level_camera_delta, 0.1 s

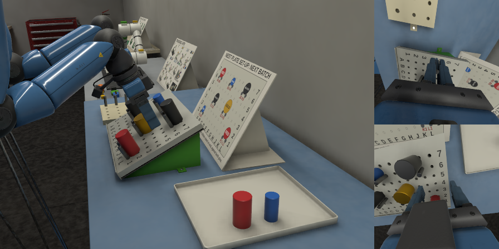R -109 316 883, 38 92 12, 28 0 -96, 66. L -216 309 1227, 33 94 9, 90 -34 26, 11. Base. Camera 474, -1 36 93, 100 4 0

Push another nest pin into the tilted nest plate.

R532509456497500507500 L531485462502500492489 B500500500
